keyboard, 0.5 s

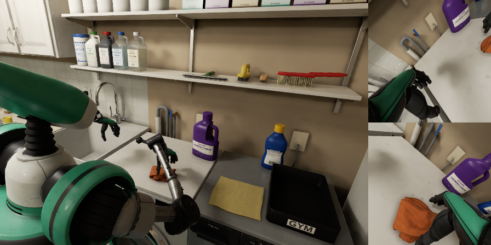R -84 600 881, -1 100 0, 41 1 91, 96, tips 15 -13 123, 21 102 126, 4 107 125, -12 107 122, -28 104 102. L -403 516 1038, 1 100 1, -66 1 -75, 60, tips 15 -9 124, 21 -85 125, 4 -85 125, -13 -85 122, -27 -87 109. Base. Camera 1510, 1 37 93, 100 -3 0

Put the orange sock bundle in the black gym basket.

R> a8 f43 s1 L> x1
